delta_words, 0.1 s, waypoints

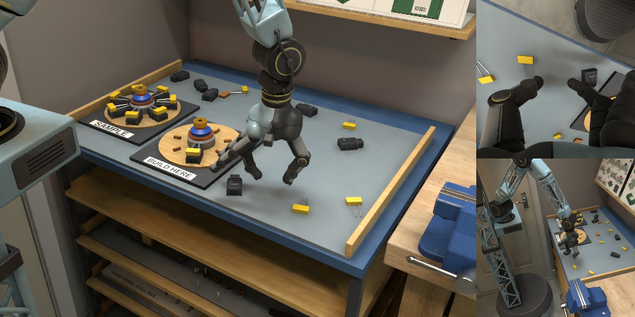R 73 634 931, -1 100 0, -97 -1 26, 46, tips 0 -36 176, 30 125 157, 0 33 178, -30 123 158. Camera 718, 0 54 84, 100 0 0

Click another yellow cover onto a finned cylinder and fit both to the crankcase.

R right 59 down 10 near 42 cw 2 tipright 1 open 1t500500500i500500500m500500500r500502498
